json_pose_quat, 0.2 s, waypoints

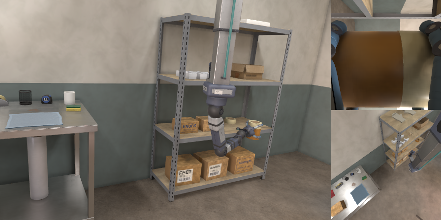R 401 -480 709, 69 -72 -1, -50 -49 71, 146, tips 0 -83 146, 79 -5 147, -6 78 148, -81 3 147. Base. Camera -1598 482 1326, 97 -9 -24, -7 -99 7
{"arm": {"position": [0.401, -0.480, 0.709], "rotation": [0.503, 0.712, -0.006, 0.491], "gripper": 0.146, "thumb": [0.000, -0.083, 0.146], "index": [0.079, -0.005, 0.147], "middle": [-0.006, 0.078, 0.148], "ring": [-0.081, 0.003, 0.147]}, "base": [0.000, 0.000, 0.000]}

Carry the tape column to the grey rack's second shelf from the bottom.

{"arm": {"position": [0.432, -0.450, 0.709], "rotation": [0.477, 0.711, 0.031, 0.516], "gripper": 0.131, "thumb": [-0.005, -0.054, 0.151], "index": [0.042, 0.024, 0.148], "middle": [0.024, 0.043, 0.149], "ring": [-0.041, -0.025, 0.148]}}
